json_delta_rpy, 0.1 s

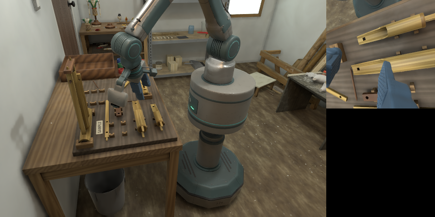R 467 195 901, -18 -30 -94, 49 80 -35, 58. Base. Camera 539 956 1356, -18 -81 -56, -98 20 2

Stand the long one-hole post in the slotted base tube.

{"arm": {"position": {"x": 3.8, "y": 13.3, "z": -5.0}, "rotation": {"roll": 0.3, "pitch": -3.4, "yaw": -5.9}}}
